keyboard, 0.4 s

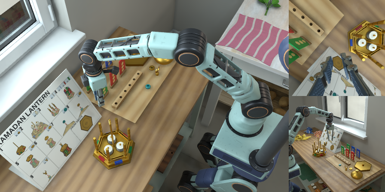R -181 1043 737, 0 100 -1, 46 -1 -89, 26. Base. Camera 1242, 1 81 59, 100 -1 0

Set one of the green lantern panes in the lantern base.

> a2 f11 w77 q16
